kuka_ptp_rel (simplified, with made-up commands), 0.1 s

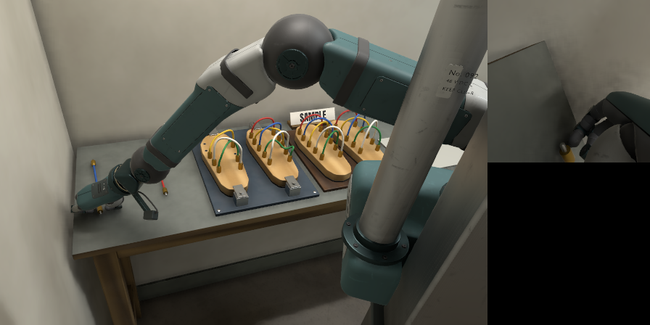R joints -91 68 75 -11 -42, 62 726 -11, 40 31 -87, -54 84 5, 11, tips 17 28 106, 18 66 108, 6 43 75. Torso joints 683. Base. Camera -437 279 612, 77 18 -61, 27 -96 6

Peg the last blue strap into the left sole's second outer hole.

GRIP(4.8)
